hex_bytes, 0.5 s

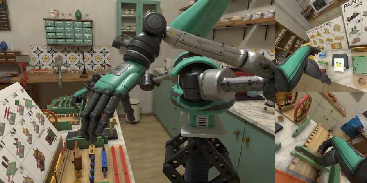R -356 422 1172, 0 100 -1, -98 -1 -19, 14, tips 15 32 125, 24 61 125, 6 61 126, -10 40 66, -21 39 60. L -54 174 387, -1 100 0, 72 1 69, 96, tips 15 12 123, 21 -106 124, 4 -106 125, -13 -107 122, -28 -104 102. Base. Camera 1366, 0 25 97, 100 -2 0

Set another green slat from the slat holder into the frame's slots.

7FA7FE8F0800800800EE77FE84C7F38007D67FA8007CC7F4800800800800800800800800800800800800000800800800800800800800800800800800800800800800800800800
